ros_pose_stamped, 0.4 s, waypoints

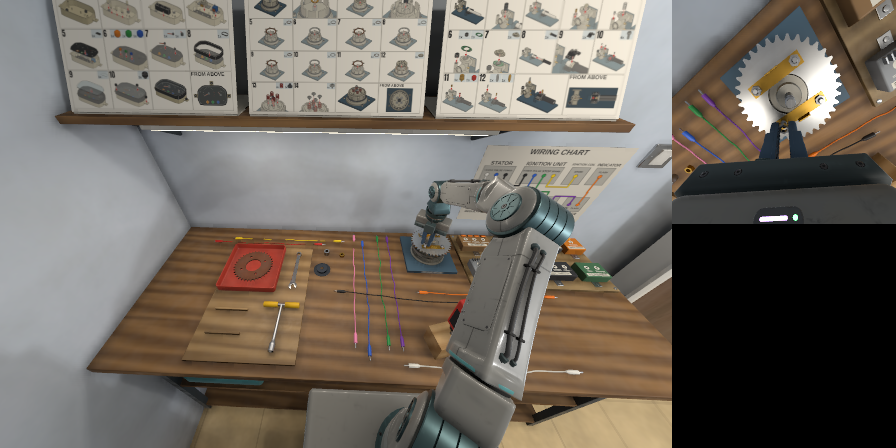R 660 -162 113, 0 -1 -100, -53 -85 1, 12. Base. Head 2 41. Camera 8 153 761, 75 3 -66, 4 -100 0
pose: {position: {x: 0.6601, y: -0.1622, z: 0.1128}, orientation: {x: 0.961, y: -0.276, z: 0.001, w: 0.004}}
gripper: {position: 0.0121}
base: {forward: 0.0000, left: 0.0000, turn_left: 0.000}
head: {pan: 0.040, tilt: 0.719}

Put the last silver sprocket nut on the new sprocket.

pose: {position: {x: 0.6605, y: -0.1621, z: 0.1053}, orientation: {x: 0.961, y: -0.276, z: 0.001, w: 0.004}}
gripper: {position: 0.0000}
